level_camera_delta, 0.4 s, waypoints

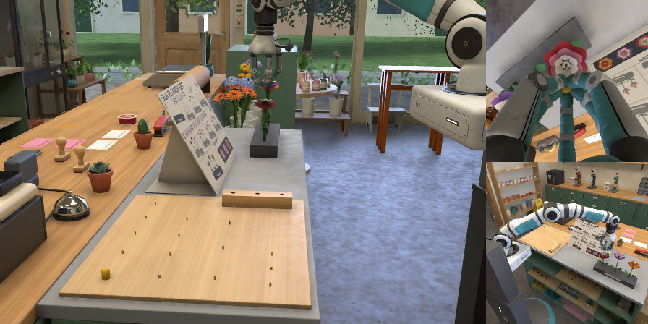R 71 244 1736, 0 100 0, -100 0 8, 9, tips 0 -13 147, 12 -5 146, 7 9 147, -7 9 147, -12 -4 147. Base. Camera 484, 0 29 96, 100 -1 0

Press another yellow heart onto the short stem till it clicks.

R504524497500500500491t500515492i484506489m488484488r512483487l519506488 B500500500
